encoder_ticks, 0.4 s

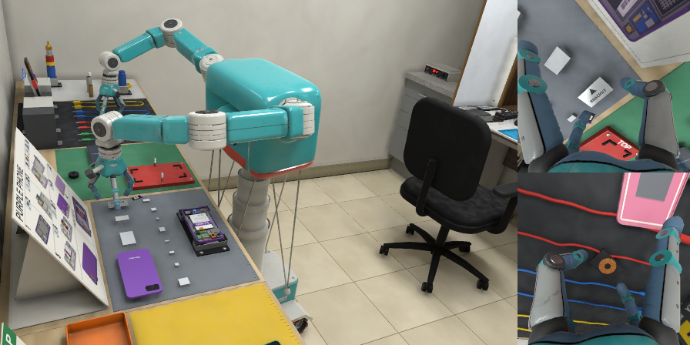R joints 69 105 -86 99 107 -63 43, 383 -560 36, 5 7 -100, 80 -60 0, 62, tips 0 -38 123, 92 0 112, 0 38 123, -92 0 112. L joints 95 32 -88 69 -80 79 49, 554 99 44, 0 0 -100, 99 -12 0, 64, tips 0 39 123, 96 0 108, 0 -38 123, -96 0 108. Torso joints 336. Base. Camera 833 1233 740, -50 -73 -46, -85 52 11
2836,3237,1071,3178,3268,1328,2533,62,0,-38,123,92,0,112,0,38,123,-92,0,112,3133,2408,1048,2835,1136,2942,2601,64,0,39,123,96,0,108,0,-38,123,-96,0,108,336,0,0,2048

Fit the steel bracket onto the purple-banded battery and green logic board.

2835,3237,1071,3178,3268,1328,2532,62,0,-38,123,96,0,108,0,38,123,-96,0,108,3129,2407,1046,2838,1131,2936,2604,64,0,39,123,96,0,108,0,-39,123,-96,0,108,336,0,0,2048
